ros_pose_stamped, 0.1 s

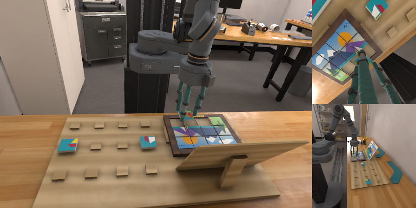R 394 93 71, -1 -1 -100, -1 -100 1, 59. Base. Camera 931 -130 483, -81 16 -56, 14 99 8
pose: {position: {x: 0.3940, y: 0.0925, z: 0.0714}, orientation: {x: 1.000, y: -0.007, z: -0.003, w: 0.004}}
gripper: {position: 0.0588}
base: {forward: 0.0000, left: 0.0000, turn_left: 0.000}

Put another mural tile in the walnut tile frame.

pose: {position: {x: 0.3967, y: 0.1415, z: 0.0654}, orientation: {x: 1.000, y: -0.003, z: 0.002, w: 0.003}}
gripper: {position: 0.0480}
